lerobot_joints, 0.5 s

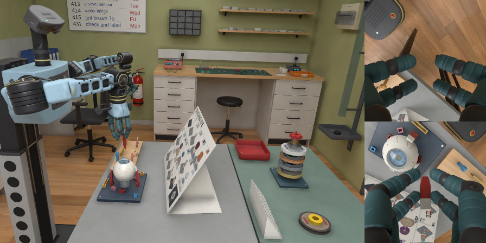R joints 112 58 -102 114 104 -90 -74, 431 -217 206, 0 2 -100, -62 79 2, 11, tips 19 -14 131, 19 13 131, -19 15 131, -19 -15 131. L joints 138 93 -123 131 -82 103 90, 335 343 202, 0 0 -100, 64 77 0, 20, tips 19 18 109, 19 -18 109, -19 -18 109, -19 18 109. Torso joints 726. Base. Camera 684 -1223 638, -1 94 -34, 100 3 3
{"right_j1.pos": 112.2, "right_j2.pos": 58.0, "right_j3.pos": -102.2, "right_j4.pos": 113.5, "right_j5.pos": 103.9, "right_j6.pos": -90.2, "right_j7.pos": -73.5, "right_grip.pos": 10, "right_thumb_x.pos": 18.5, "right_thumb_y.pos": -13.7, "right_thumb_z.pos": 131.1, "right_index_x.pos": 18.6, "right_index_y.pos": 13.4, "right_index_z.pos": 131.0, "right_middle_x.pos": -18.6, "right_middle_y.pos": 14.7, "right_middle_z.pos": 131.5, "right_ring_x.pos": -18.6, "right_ring_y.pos": -14.7, "right_ring_z.pos": 131.5, "left_j1.pos": 138.2, "left_j2.pos": 92.8, "left_j3.pos": -122.9, "left_j4.pos": 131.3, "left_j5.pos": -81.6, "left_j6.pos": 102.8, "left_j7.pos": 90.4, "left_grip.pos": 18, "left_thumb_x.pos": 18.6, "left_thumb_y.pos": 18.4, "left_thumb_z.pos": 109.0, "left_index_x.pos": 18.6, "left_index_y.pos": -17.8, "left_index_z.pos": 108.8, "left_middle_x.pos": -18.6, "left_middle_y.pos": -17.9, "left_middle_z.pos": 109.0, "left_ring_x.pos": -18.6, "left_ring_y.pos": 17.9, "left_ring_z.pos": 109.0, "t1.pos": 725.9, "forward.pos": 0.0, "left.pos": 0.0, "turn_left.pos": 0.0}

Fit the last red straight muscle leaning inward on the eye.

{"right_j1.pos": 111.5, "right_j2.pos": 70.0, "right_j3.pos": -103.2, "right_j4.pos": 103.5, "right_j5.pos": 100.1, "right_j6.pos": -94.5, "right_j7.pos": -134.4, "right_grip.pos": 10, "right_thumb_x.pos": 18.5, "right_thumb_y.pos": -13.9, "right_thumb_z.pos": 131.2, "right_index_x.pos": 18.6, "right_index_y.pos": 13.7, "right_index_z.pos": 131.1, "right_middle_x.pos": -18.6, "right_middle_y.pos": 7.7, "right_middle_z.pos": 129.4, "right_ring_x.pos": -18.6, "right_ring_y.pos": -8.6, "right_ring_z.pos": 129.5, "left_j1.pos": 138.1, "left_j2.pos": 92.7, "left_j3.pos": -123.0, "left_j4.pos": 131.3, "left_j5.pos": -81.7, "left_j6.pos": 102.7, "left_j7.pos": 90.4, "left_grip.pos": 18, "left_thumb_x.pos": 18.6, "left_thumb_y.pos": 17.8, "left_thumb_z.pos": 108.8, "left_index_x.pos": 18.6, "left_index_y.pos": -17.5, "left_index_z.pos": 108.7, "left_middle_x.pos": -18.6, "left_middle_y.pos": -17.8, "left_middle_z.pos": 108.7, "left_ring_x.pos": -18.6, "left_ring_y.pos": 17.4, "left_ring_z.pos": 108.7, "t1.pos": 726.6, "forward.pos": 0.3, "left.pos": -0.2, "turn_left.pos": 0.0}
